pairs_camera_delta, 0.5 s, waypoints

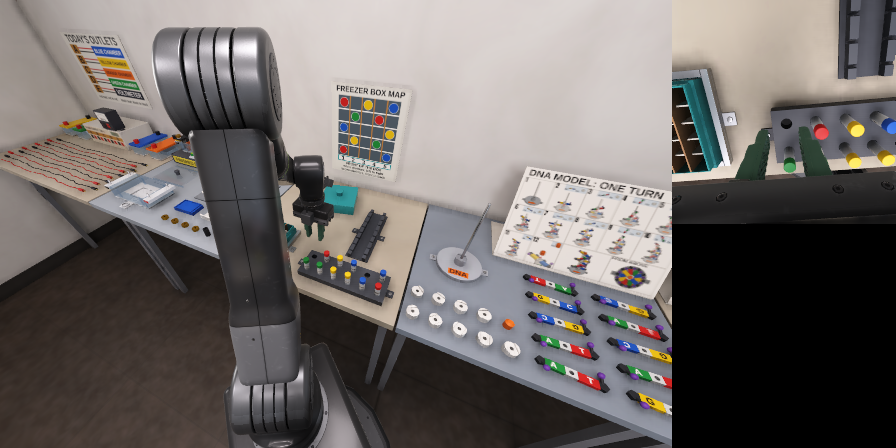R -66 33 769, 0 74 67, 91 28 -30, 31. Base. Camera 1443, 0 -74 -67

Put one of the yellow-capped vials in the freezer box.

position x=+78 y=+46 z=-31 rotation rx=+0.1 ry=+0.4 rz=+0.0 | base forward=+0 left=+0 turn_left=+0.0
